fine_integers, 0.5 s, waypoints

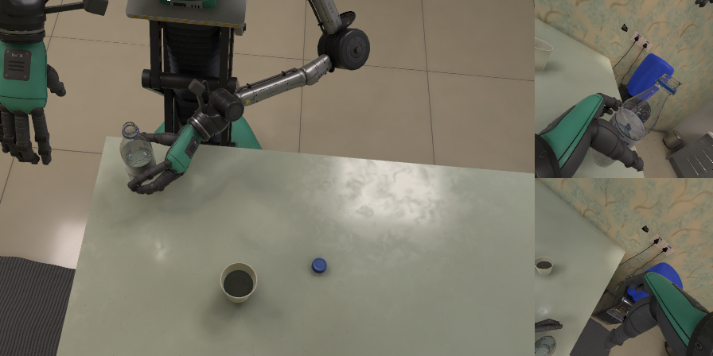R 562 -112 400, 0 0 -100, 100 0 0, 96, tips 15 -12 123, 21 106 124, 4 106 125, -13 107 122, -28 104 102. L 452 -50 88, 12 -94 -33, -99 -11 -3, 96, tips 15 11 123, 21 -106 124, 4 -106 126, -12 -104 122, -27 -101 104. Camera 982 195 1122, -45 3 -89, -7 100 6
56169,-11172,40008,-22211,-22204,3,9600,1492,-1201,12307,2112,10562,12425,393,10631,12533,-1256,10666,12164,-2816,10434,10224,45225,-4958,8777,15406,-14043,11233,9600,1528,1150,12325,2073,-10589,12413,351,-10559,12551,-1248,-10357,12164,-2709,-10073,10422

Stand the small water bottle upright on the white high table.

56176,-11139,39994,-22218,-22208,5,9600,1492,-1200,12307,2112,10562,12425,393,10631,12533,-1256,10666,12164,-2816,10434,10224,44455,1192,12890,15373,-14047,11227,9600,1536,1245,12335,2064,-10598,12424,358,-10623,12548,-1246,-10668,12166,-2821,-10418,10254
